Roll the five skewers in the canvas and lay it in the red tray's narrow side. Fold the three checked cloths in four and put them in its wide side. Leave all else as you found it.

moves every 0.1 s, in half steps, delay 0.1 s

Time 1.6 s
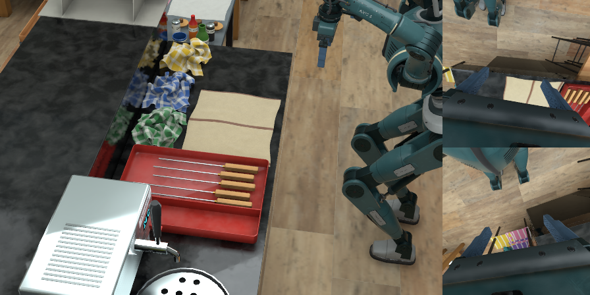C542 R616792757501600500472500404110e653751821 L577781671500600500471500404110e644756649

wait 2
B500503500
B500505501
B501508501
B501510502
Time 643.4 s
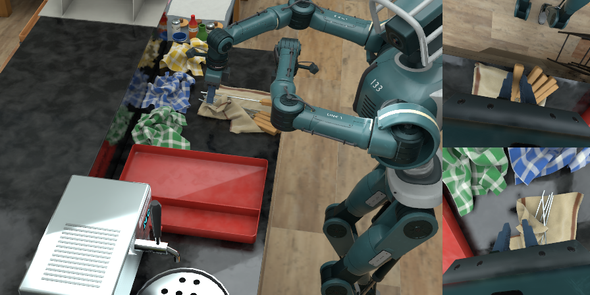C542 R491817659488599502514500599026e559763702 L549828667500600500484500401016e543774592

R520502513498500496500
R528502519499500494500
R533502522499500494500
R535502526499500494500
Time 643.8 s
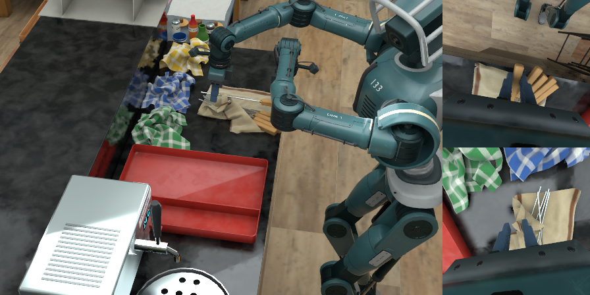C542 R495818662490600501514500599026e561763706 L549828667500600500484500401016e543774592

R539502529499500494500
R537502528500500493500
R534502525500500493500
R530502520499500494500
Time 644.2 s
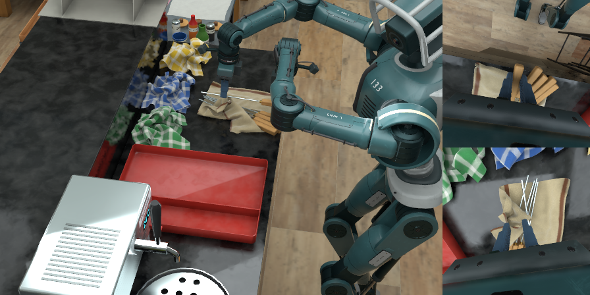C542 R503818668495600501514500599026e565763715 L549828667500600500484500401016e543774592

R523502516499500494500
R512502508
hold
R500500500
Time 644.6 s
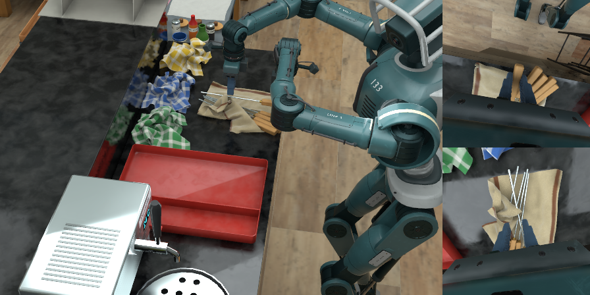C542 R507818672498600500514500599026e567763719 L549828667500600500484500401016e543774592

hold
R500500500
R502508501
R503518502e502500504
R505526503
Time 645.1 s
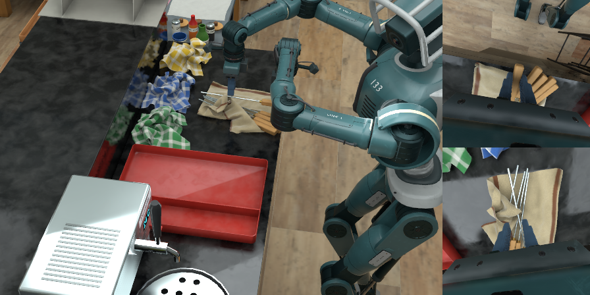C542 R508819672498600500514500599026e567764719 L549828667500600500484500401016e543774592

R507528504
R507530504
R507528504
R505522503
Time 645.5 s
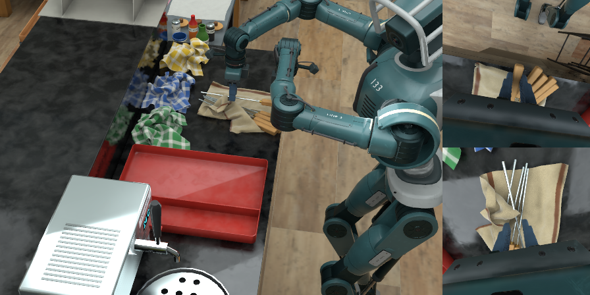C542 R509826673498600500514500599026e568766721 L549828667500600500484500401016e543774592

R503516502
hold
hold
R501500498500500500493
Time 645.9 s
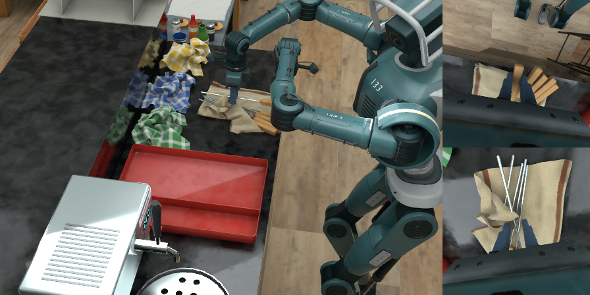C542 R510829673498600500514500599026e568767722 L549828667500600500484500401016e543774592

hold
R500500500
hold
R500500500500500500494
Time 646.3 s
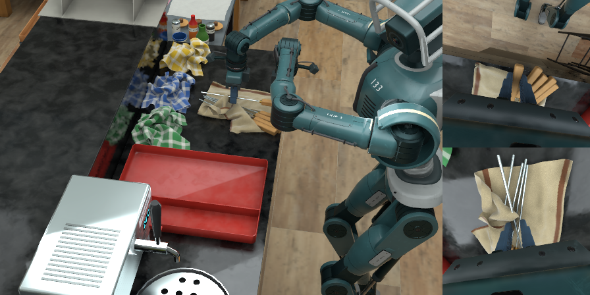C542 R510829673498600500514500599019e568767722 L549828667500600500484500401016e543774592

hold
R500500500500500500496
hold
hold
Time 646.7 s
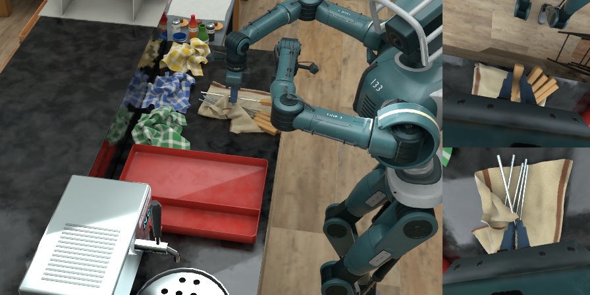C542 R510829673498600500514500599007e568767722 L549828667500600500484500401016e543774592

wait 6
L506500499
R497500501 L509500497
R494500501 L514500497
R494500501 L517500497
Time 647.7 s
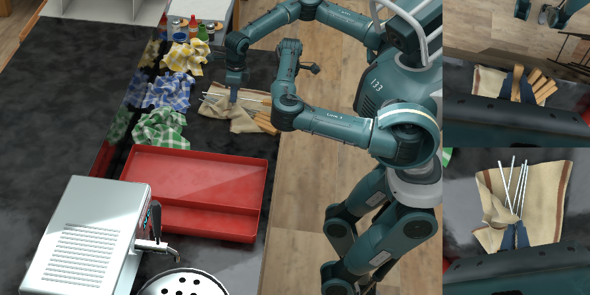C542 R509829673498600500514500599007e568767722 L550828667500600500484500401016e543774592

R494500501 L521500497
R494500501 L522500496
R493500503 L525500495
R492500502 L525502495e499494497
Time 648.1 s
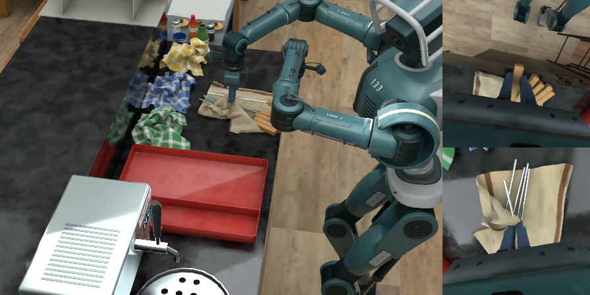C542 R508829673498600500514500599007e568768721 L555828666500600500484500401016e543775592

R492500502 L525502495
R493500500 L525500495
R494500501 L525500495
R494500501 L522500496
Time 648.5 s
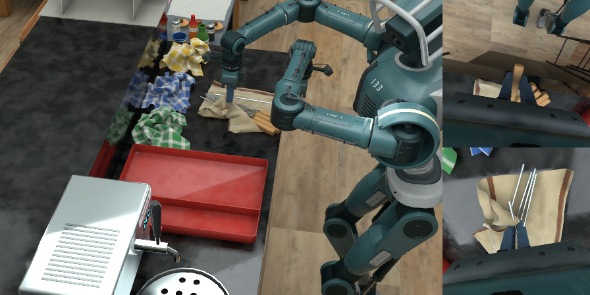C542 R507829674498600500514500599007e567768720 L560829665500600500484500401016e543774592

R494500501 L522500496
R494500501 L519500496
R494500501 L514500497
L511500498
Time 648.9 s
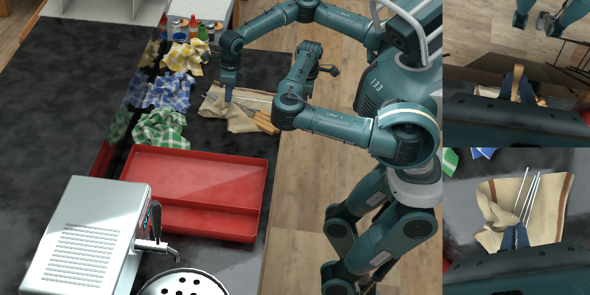C542 R505829674498600500514500599007e566768719 L565829664500600500484500401016e543774592

R497500501
hold
hold
hold
